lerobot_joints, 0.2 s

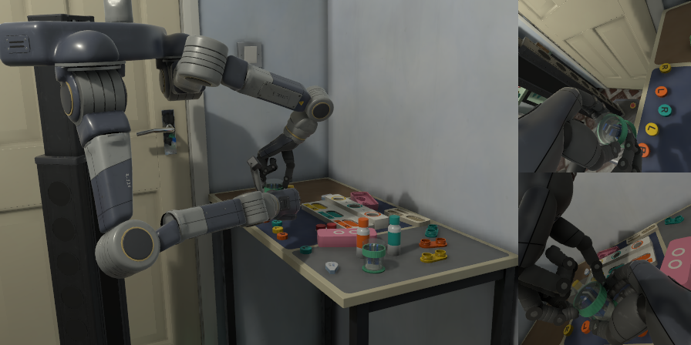R joints 38 28 -96 90 -85 26 -170, 336 177 109, -47 84 -27, 87 49 1, 36, tips 14 19 124, 21 70 125, 4 69 125, -13 66 122, -28 65 110. L joints -54 99 110 95 57 97 -42, 338 177 149, -1 0 -100, 99 -13 -1, 42, tips 18 -24 124, 22 -83 128, 5 -79 125, -10 -43 56, -22 -42 50. Torso joints 572. Base. Camera 662 -1127 495, -26 94 -23, 96 26 -4
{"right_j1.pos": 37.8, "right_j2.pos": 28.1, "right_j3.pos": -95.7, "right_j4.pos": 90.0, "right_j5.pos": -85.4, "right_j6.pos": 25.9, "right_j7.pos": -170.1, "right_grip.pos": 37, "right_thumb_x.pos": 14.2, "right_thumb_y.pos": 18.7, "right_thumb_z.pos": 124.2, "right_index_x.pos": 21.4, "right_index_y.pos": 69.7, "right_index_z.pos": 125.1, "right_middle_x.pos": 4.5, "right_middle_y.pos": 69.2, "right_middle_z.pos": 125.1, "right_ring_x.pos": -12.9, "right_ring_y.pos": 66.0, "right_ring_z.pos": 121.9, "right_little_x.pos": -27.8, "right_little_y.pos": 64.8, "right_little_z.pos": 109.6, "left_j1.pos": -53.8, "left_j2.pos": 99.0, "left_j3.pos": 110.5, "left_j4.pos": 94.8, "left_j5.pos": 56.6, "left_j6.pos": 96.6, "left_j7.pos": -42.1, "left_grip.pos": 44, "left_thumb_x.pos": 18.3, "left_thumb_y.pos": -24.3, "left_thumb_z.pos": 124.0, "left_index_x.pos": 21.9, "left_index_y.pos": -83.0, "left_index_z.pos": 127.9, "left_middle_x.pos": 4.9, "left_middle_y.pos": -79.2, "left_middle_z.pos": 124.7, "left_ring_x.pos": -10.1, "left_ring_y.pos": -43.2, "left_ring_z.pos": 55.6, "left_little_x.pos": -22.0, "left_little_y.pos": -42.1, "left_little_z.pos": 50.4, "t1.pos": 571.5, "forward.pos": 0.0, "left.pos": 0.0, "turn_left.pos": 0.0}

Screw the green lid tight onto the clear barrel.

{"right_j1.pos": 37.6, "right_j2.pos": 28.1, "right_j3.pos": -95.9, "right_j4.pos": 90.0, "right_j5.pos": -85.5, "right_j6.pos": 25.9, "right_j7.pos": -169.7, "right_grip.pos": 22, "right_thumb_x.pos": 19.6, "right_thumb_y.pos": 62.1, "right_thumb_z.pos": 107.2, "right_index_x.pos": 20.2, "right_index_y.pos": 45.4, "right_index_z.pos": 117.0, "right_middle_x.pos": 4.8, "right_middle_y.pos": 54.1, "right_middle_z.pos": 119.9, "right_ring_x.pos": -11.8, "right_ring_y.pos": 59.3, "right_ring_z.pos": 119.7, "right_little_x.pos": -27.7, "right_little_y.pos": 64.7, "right_little_z.pos": 109.5, "left_j1.pos": -60.2, "left_j2.pos": 96.8, "left_j3.pos": 108.1, "left_j4.pos": 96.4, "left_j5.pos": 54.9, "left_j6.pos": 93.5, "left_j7.pos": -52.3, "left_grip.pos": 28, "left_thumb_x.pos": 16.4, "left_thumb_y.pos": -60.1, "left_thumb_z.pos": 109.0, "left_index_x.pos": 21.2, "left_index_y.pos": -73.0, "left_index_z.pos": 127.4, "left_middle_x.pos": 5.5, "left_middle_y.pos": -51.0, "left_middle_z.pos": 113.8, "left_ring_x.pos": -10.4, "left_ring_y.pos": -42.6, "left_ring_z.pos": 55.8, "left_little_x.pos": -21.6, "left_little_y.pos": -42.1, "left_little_z.pos": 50.3, "t1.pos": 571.9, "forward.pos": 0.0, "left.pos": 0.0, "turn_left.pos": 0.0}
